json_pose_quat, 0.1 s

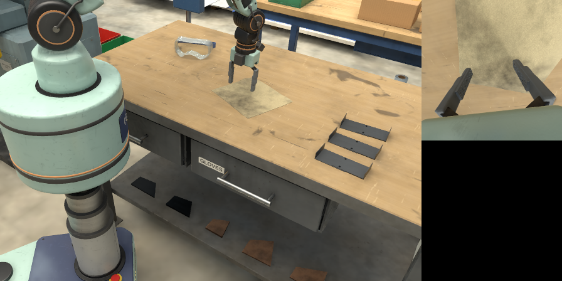R 567 158 221, -2 3 -100, 71 -70 -3, 79. Camera 233 -1007 875, 15 79 -60, 98 -18 2
{"arm": {"position": [0.567, 0.158, 0.221], "rotation": [0.016, -0.923, -0.385, 0.006], "gripper": 0.079}}

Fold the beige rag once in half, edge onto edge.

{"arm": {"position": [0.579, 0.150, 0.231], "rotation": [0.011, -0.950, -0.313, 0.006]}}
